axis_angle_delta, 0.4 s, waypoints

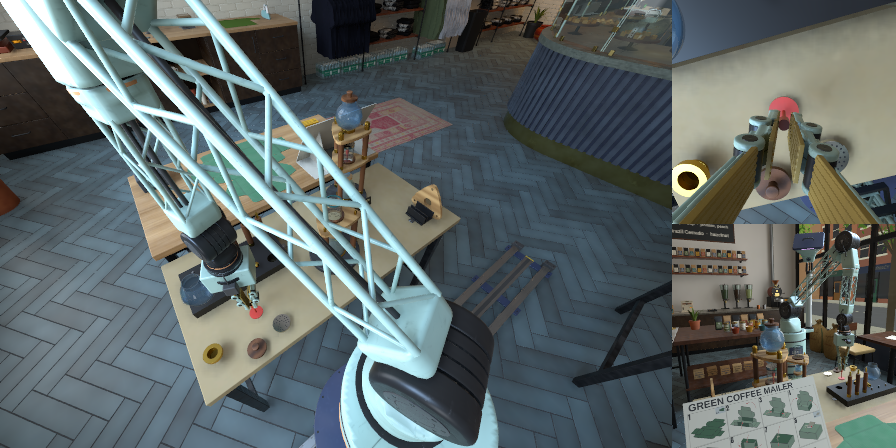R 487 176 811, 0 0 -100, -39 -92 0, 12. Base. Camera 43 163 1581, 53 -40 -75, -60 -80 0

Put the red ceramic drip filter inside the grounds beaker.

position: 0.4 -3.8 9.8; rotation: 0.33 -0.76 -0.56 0.1; gripper: 0.0
